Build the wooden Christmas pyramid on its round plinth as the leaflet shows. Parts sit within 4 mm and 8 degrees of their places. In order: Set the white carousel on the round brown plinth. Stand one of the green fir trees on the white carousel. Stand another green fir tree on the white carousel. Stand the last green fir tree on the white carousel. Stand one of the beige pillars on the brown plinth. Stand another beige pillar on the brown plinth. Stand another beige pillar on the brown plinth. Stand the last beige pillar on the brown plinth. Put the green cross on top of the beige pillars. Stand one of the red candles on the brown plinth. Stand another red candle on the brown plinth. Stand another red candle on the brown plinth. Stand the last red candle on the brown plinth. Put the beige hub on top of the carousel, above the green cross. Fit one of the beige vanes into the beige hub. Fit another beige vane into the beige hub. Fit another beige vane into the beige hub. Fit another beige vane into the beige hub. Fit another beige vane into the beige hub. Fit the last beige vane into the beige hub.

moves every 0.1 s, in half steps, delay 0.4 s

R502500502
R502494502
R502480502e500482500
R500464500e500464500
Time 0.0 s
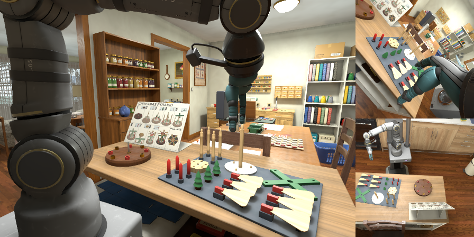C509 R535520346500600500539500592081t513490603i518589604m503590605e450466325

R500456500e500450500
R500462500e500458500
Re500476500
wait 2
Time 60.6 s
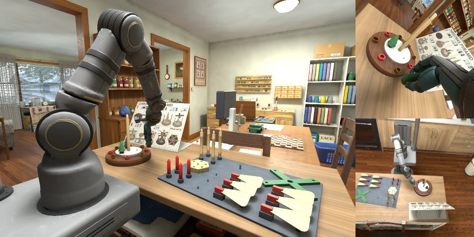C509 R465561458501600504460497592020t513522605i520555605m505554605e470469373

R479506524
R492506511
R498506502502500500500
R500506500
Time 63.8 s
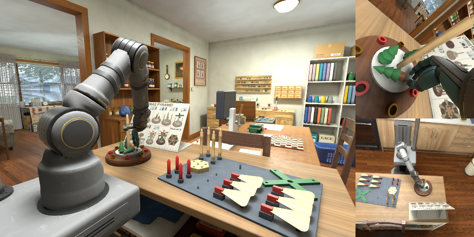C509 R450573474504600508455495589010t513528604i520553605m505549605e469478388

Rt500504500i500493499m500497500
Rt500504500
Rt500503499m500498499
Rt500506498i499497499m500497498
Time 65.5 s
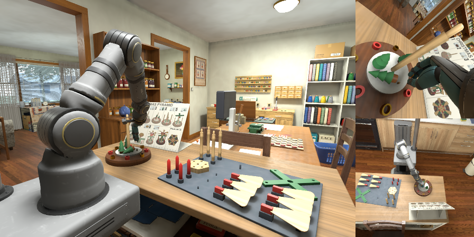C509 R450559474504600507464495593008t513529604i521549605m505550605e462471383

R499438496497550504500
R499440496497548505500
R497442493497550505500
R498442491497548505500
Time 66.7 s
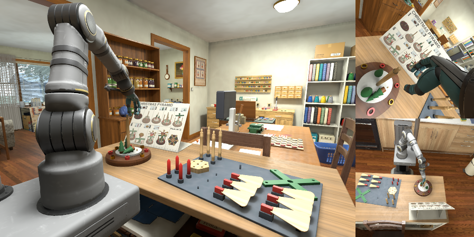C509 R447529470499600501543500590036t513515604i520564605m505564605e439462369

R490446480501548504500
R488448477501548504500
R487452475501548504500
R485472473501548506500
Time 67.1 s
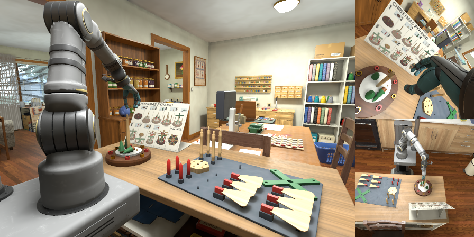C509 R446520468496600501566502575036t513515604i520564605m505564605e438462368

R483494470503548505500
R487520475503548505500
R489540482503548505500
R496552489503548505500
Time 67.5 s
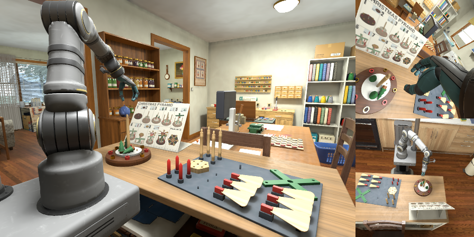C509 R443512464493600504585503553036t513515604i520564605m505564605e437462368

R499558494503548505500
R501558496503548505500
R501558496503548505500
R502558498504548503500
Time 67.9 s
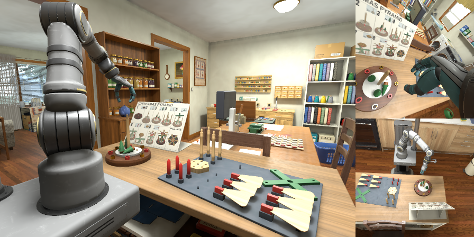C509 R441517460493599508596505527036t513515604i520564605m505564605e435462370

R502558498504548503500
R502558500504548503500
R502556498505548503500
R502556498506548501500
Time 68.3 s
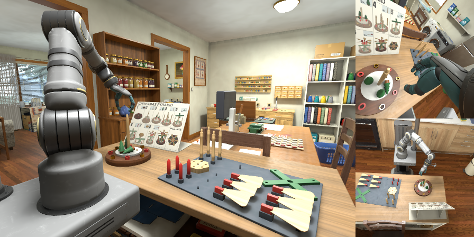C509 R441528460494599513600507496036t513515604i520564605m505564605e431465375

R500556498506548501500
R500560498504548501500
R500566498506546501500
R502576498506542501500
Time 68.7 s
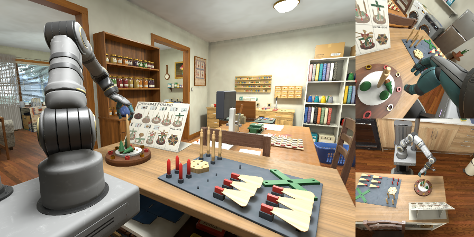C509 R441537460496598517595509471036t513515604i520564605m505564605e428469382

R502582498504536501500
R502572500502526500500
R502556500
R502534498502506500500
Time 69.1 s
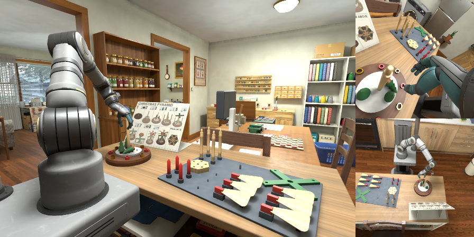C509 R440548460501598520584510447036t513515604i520564605m505564605e425474388

R502520498
R502512498
hold
R502504500
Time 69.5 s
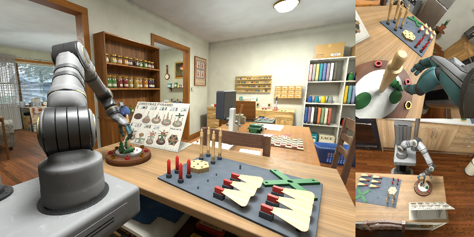C509 R441559460504598521577511437036t513515604i520564605m505564605e423479393

R502500500
hold
hold
hold
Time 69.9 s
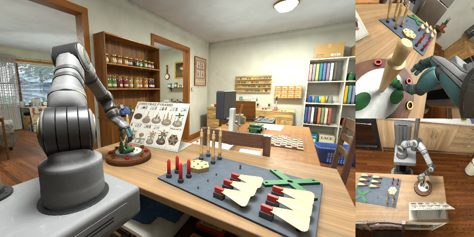C509 R441560460504598521577511437036t513515604i520564605m505564605e423479393

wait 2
R505508507
R509518518
R513540529498500502500
R514554533
R511562525
R506556513
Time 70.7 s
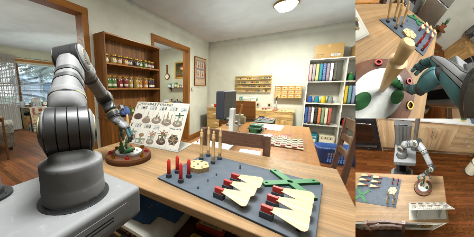C509 R441561461503598521577511437036t513515604i520564605m505564605e423481394

R503546505
R502534500
R502520500
hold
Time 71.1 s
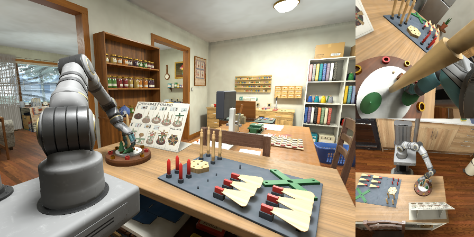C509 R443571465503598520577510437036t513515604i520564605m505564605e423488400

hold
hold
Rt500505500i500496500m500496500
hold
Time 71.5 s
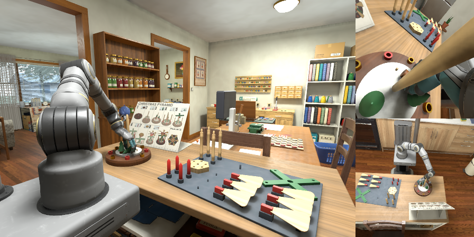C509 R443576466503598520577511437036t513515604i520564605m505564605e422490402

Ri500496500m500496500
R502500498t500503500i500496500m500496500
Rt500503500i500496500m500496500
Ri500496500m500496500
Rt500503500i500496500m500496500
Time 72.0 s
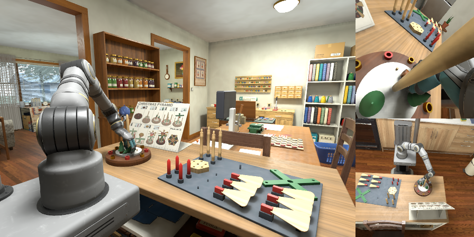C509 R443575466503598520577511437028t513520604i520560605m505560605e422490402

Rt500498500i500496500m500496500
Rt500501500i499500500m501500500
Rt500505499i499499499m500500499
Rt501506499
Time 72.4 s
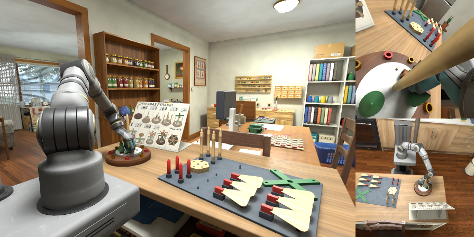C509 R443576466503598520577511437022t513521604i520556605m505556605e422490402

Rm499498499
Ri500498500
Ri500497500
hold
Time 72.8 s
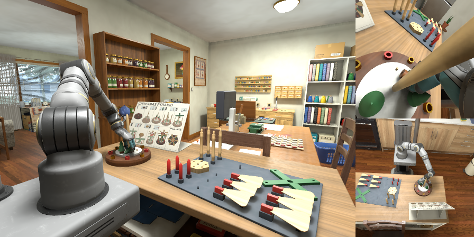C509 R443576466503598520577511437021t513522604i519556605m506556605e422490402

hold
R500484500
R500466500t500504499
R502446498500496500500
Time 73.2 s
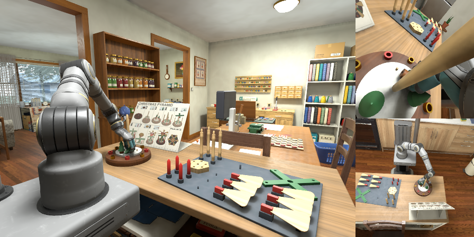C509 R443576466503598520577511437021t513522604i520555605m505556605e422490402

R505436497500492500500
R507442495500478500500
R507450493500466500500
R510464492498456500500
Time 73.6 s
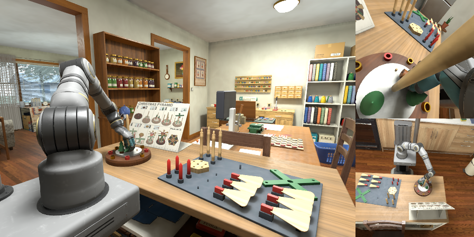C509 R442571466503598521577511438021t513522604i520555605m505556605e422488400

R512472490498452498500
R512478490500452498500
R512482490500452498500
R512484490500452500500
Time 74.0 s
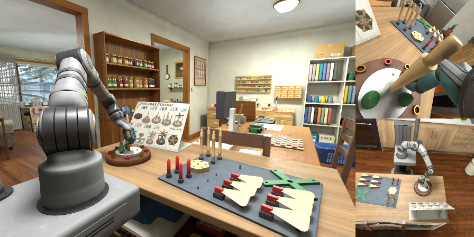C509 R443562465499598520588511454021t513522604i520555605m505556605e424481395

R514486489500450500500
R514488489500450500500
R515488487500450498500
R515490487500452498500
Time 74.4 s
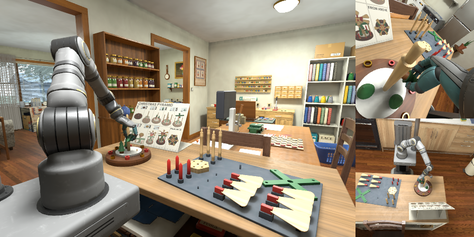C509 R445559463494598519598510481021t513522604i520555605m505556605e426474388

R515490487500452500500
R517492487500452500500
R517494487500450500500
R517494487500450498500
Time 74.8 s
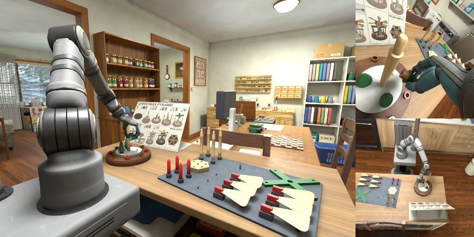C509 R447557461490598517599509507021t513522604i520555605m505556605e429469382

R517496487500450500500
R517496487500452500500
R517496485500452500500
R515496485500452500500
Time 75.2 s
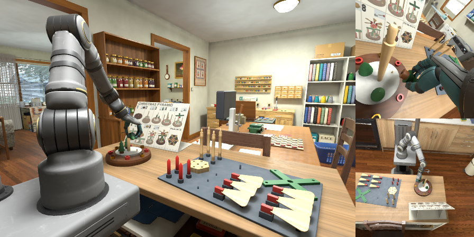C509 R449556459486598514593509535021t513522604i520555605m505556605e434465375

R515498485502452500500t499503499m501499500
R517498487502452500500t499503500
R517500487500450500500
R517500487500450500500
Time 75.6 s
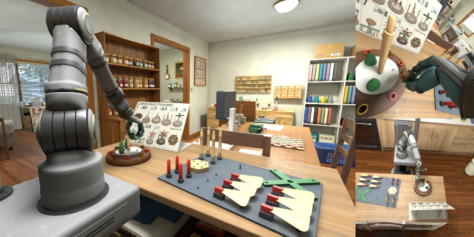C509 R451556456483598509579509560020t513522604i520555605m505556605e438462370

R515500487500450500500i500499500
R517500487502450500500
R517500487500450498500
R517502487500450498500
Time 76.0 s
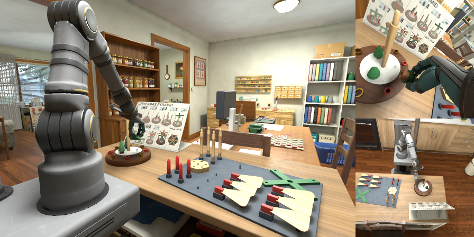C509 R454556454480598504559509580021t512522604i520555605m506556605e442461367

R515502487500450500500
R514502489502450500500t501503499
R514502489502450500500
R514502489502450500500
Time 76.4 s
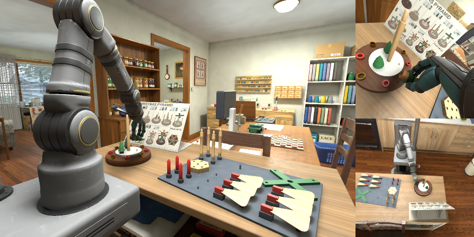C509 R456556451481598499534508594021t512522604i520555605m506556605e447461365

R515504487502448500500
R514504489502448500500
R515506487502450500500
R514508489500450500500
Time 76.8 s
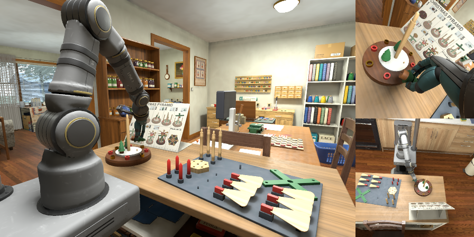C509 R458557449482598494506507600021t512522604i520555605m506556605e452461366

R515508487500450502500
R513510488500450502500
R514510489500452500500
R513510488500452500500
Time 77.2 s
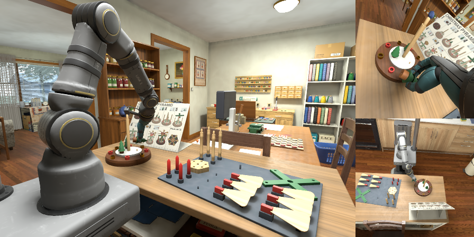C509 R461558447485598489472506596021t512522604i520555605m506556605e456463368

R513510488500452500500
R510512490500450500500
R510514490500450500500
R510514492500450500500
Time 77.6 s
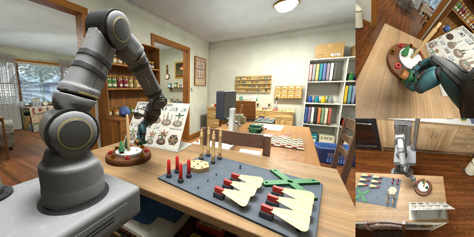C509 R463559445487598486449506586021t512522604i520555605m506556605e462466372

R508514489500452502500
R508514491500452502500t502503500i500498499m499498500
R508516491500452502500
R507516493500450500500
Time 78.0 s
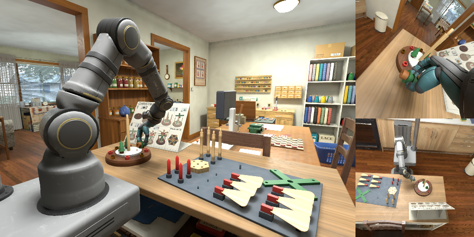C509 R464562443492598483426506567021t512522604i520555605m506556605e467469376

R505516493500450500500
R505516493502450500500
R505518493500452502500
R505518493500452502500e504526531
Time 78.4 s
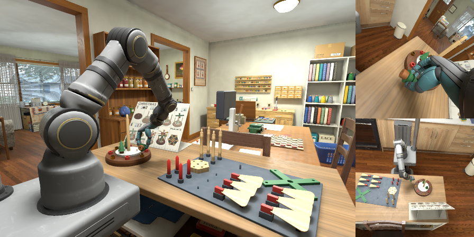C509 R466565441497598481409505540021t514522605i520555605m505556605e471474381

R505518495500452502500t499503499
R505518495500450500500
R503518495500450500500
R503518496500450500500
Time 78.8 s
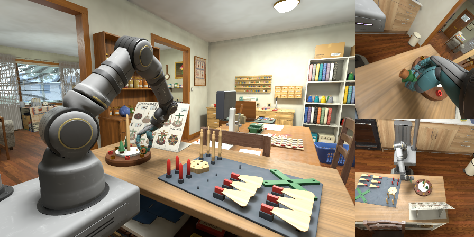C509 R467568440502598481401504513021t514522605i520555605m505555605e473478385

R503518496500452500500
R503520496500452500500
R503524496500452500500
R503528496500454502500
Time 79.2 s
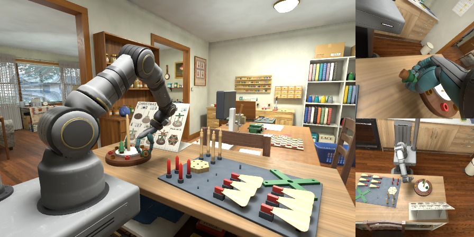C509 R467571440507598482401504483021t513522604i520555605m505556605e473483390

R503530496500458502500
R503532496500468500500
R500530498500478500500
R500524498
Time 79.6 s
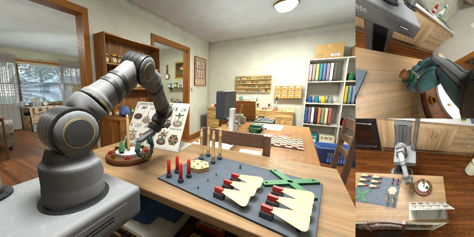C509 R468574439511598485409504460021t513522604i520555605m505556605e473487395

R500518498
R502510498
R500506500
R502504500
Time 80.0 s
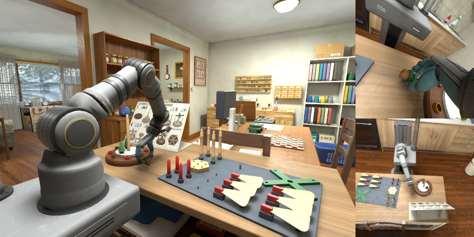C509 R468580439512598486416503446021t513522604i520555605m505556605e473491398

hold
hold
hold
hold
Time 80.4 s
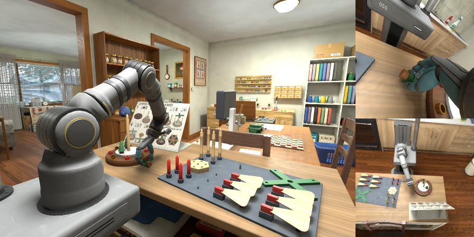C509 R468581439513598486416503446021t513522604i520555605m505556605e473492398

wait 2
R500504498
R500508498
R500512498
R500514500
R500514500
R500512500
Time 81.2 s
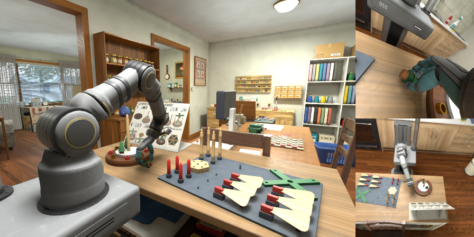C509 R468582439513598486416503446021t513522604i520555605m505556605e473492398

R502508498
hold
hold
R500500500
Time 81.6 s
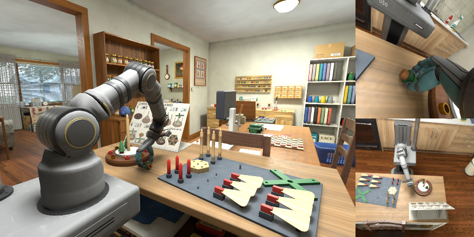C509 R468585439513598486416503446021t513522604i520555605m505556605e473493399

hold
hold
hold
Rt500502500i500499500m500499500
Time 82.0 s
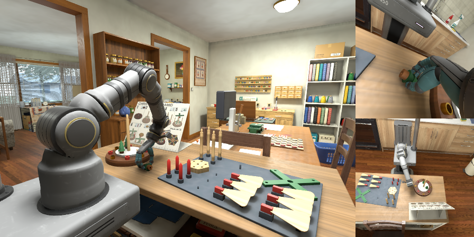C509 R468585439513598486416503446021t513522604i520555605m505556605e473494399

Rt500501500i500501500m500499500
Rt500499500m500501500
Rt500498500i500502500m500502500
Rt500497500i500503500m500503500
Rt500497500i500503500m500503500
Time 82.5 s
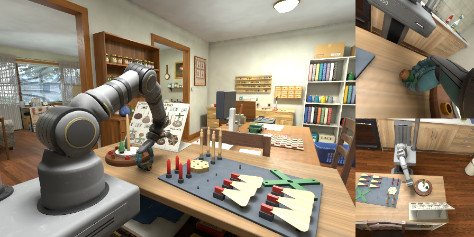C509 R468585439513598486416503446021t513522604i520555605m505556605e473494399

Rt500492500i500509500m500509500
hold
hold
Ri500503500
